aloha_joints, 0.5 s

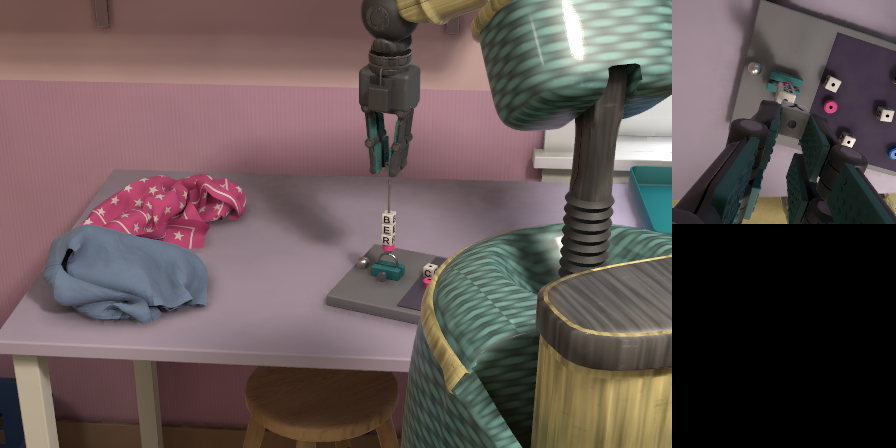R joints 146 15 37 97 -34 -66 83, 730 -55 226, 1 0 -100, -66 -75 0, 17. Torso joints 433. Camera -774 502 870, 86 -27 -43, -30 -95 -1
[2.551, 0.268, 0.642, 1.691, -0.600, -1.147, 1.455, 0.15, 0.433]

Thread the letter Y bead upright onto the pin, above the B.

[2.550, 0.259, 0.642, 1.706, -0.598, -1.129, 1.467, 0.10, 0.433]
